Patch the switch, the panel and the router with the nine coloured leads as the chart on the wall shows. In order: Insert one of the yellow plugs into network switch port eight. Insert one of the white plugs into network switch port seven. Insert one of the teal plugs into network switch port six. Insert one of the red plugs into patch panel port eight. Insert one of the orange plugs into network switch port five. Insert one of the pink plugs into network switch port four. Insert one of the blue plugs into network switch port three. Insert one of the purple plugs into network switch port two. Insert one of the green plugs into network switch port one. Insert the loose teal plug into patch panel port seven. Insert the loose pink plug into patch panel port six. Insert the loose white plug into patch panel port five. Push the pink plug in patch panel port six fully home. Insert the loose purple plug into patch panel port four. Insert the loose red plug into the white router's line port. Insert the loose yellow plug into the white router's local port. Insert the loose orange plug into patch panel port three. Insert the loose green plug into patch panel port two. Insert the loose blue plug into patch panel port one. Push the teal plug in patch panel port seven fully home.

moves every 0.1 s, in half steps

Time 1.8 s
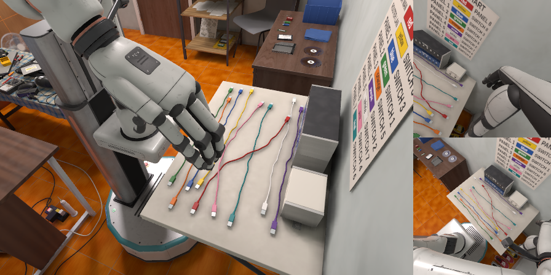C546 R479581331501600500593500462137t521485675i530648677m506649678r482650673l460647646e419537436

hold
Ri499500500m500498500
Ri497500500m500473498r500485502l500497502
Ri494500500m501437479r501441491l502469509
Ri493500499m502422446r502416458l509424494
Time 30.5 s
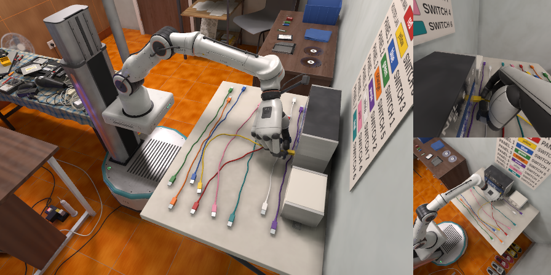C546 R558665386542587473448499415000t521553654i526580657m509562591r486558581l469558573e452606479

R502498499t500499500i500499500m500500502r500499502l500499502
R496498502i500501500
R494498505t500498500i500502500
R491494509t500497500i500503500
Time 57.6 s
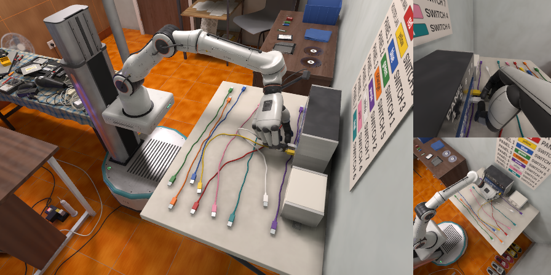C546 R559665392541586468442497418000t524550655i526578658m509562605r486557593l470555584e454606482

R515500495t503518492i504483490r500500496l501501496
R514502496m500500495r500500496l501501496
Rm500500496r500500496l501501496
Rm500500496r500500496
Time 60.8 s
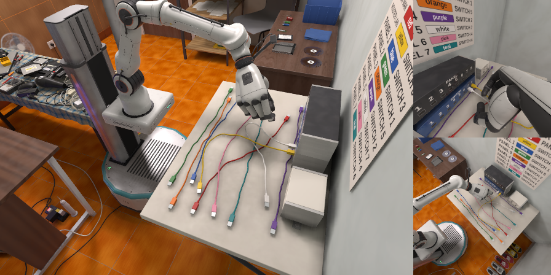C546 R548646416551586492489497401008t524546655i525588657m509562605r486557594l469556584e421581496

R493502561504444500500
R499502554503448501500
R501504548503450501500
R504504545503454501500
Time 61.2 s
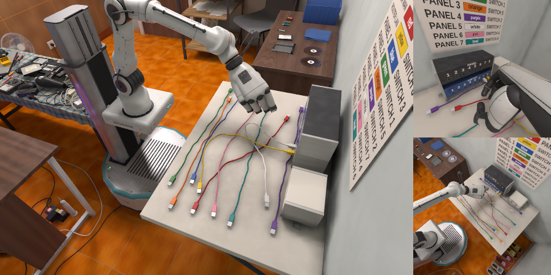C546 R548647430549586513529498404008t524546655i525588657m509562605r486557594l469556584e412578498

R507504539504458498500
R510512540504458498500
R509526538503458501500
R510538540503456501500
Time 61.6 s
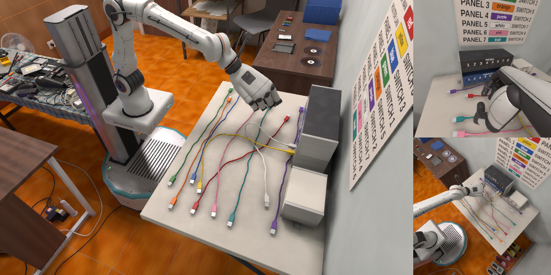C546 R549649439543586527554499416008t524546655i525588657m509562605r486557594l469556584e412578497

R509550533504462498500
R507562523504474498500
R503564516502484499500
R501552506
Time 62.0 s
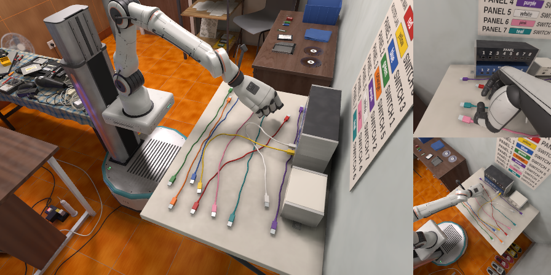C546 R551661446534586537573500432008t524546655i525588657m509562605r486557594l469556584e417580493

R498532501502498499500
R498514501
hold
hold
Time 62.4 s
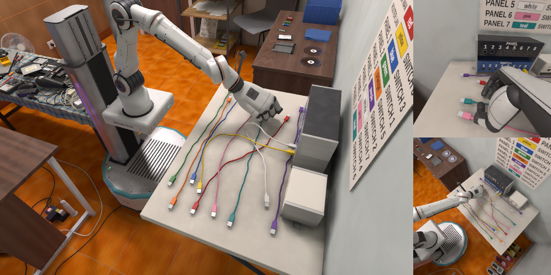C546 R551667446534586538574500433008t524546655i525588657m509562605r486557594l469556584e418580492

R504506503
R508516507501500497500
R512518516
R513514523
